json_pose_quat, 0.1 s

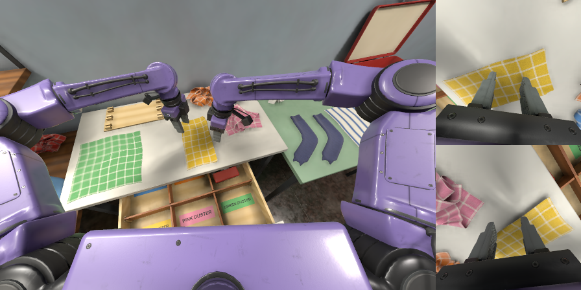R 458 -16 188, 3 8 -100, -95 31 0, 43. L 505 129 188, -2 -8 -100, 95 -31 0, 43. Base. Camera 119 -2 650, 53 -2 -85, -3 -100 0
{"right": {"position": [0.458, -0.016, 0.188], "rotation": [0.033, -0.585, 0.810, 0.023], "gripper": 0.043}, "left": {"position": [0.505, 0.129, 0.188], "rotation": [0.026, 0.808, 0.588, -0.032], "gripper": 0.043}, "base": [0.000, 0.000, 0.000]}

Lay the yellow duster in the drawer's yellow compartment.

{"right": {"position": [0.472, -0.007, 0.188], "rotation": [0.037, -0.663, 0.747, 0.032]}, "left": {"position": [0.488, 0.134, 0.188], "rotation": [0.032, 0.748, 0.662, -0.037]}}
